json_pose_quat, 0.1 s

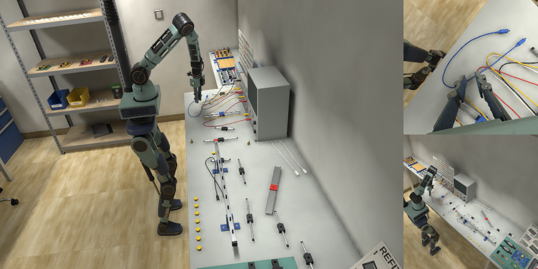R 336 251 92, -7 15 -99, 59 81 8, 26. Base. Camera 342 -1589 994, -1 84 -55, 99 -6 -10
{"arm": {"position": [0.336, 0.251, 0.092], "rotation": [0.054, -0.306, -0.949, -0.060], "gripper": 0.026}, "base": [0.000, 0.000, 0.000]}

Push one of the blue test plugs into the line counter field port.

{"arm": {"position": [0.350, 0.291, 0.092], "rotation": [0.076, -0.407, -0.906, -0.091]}}
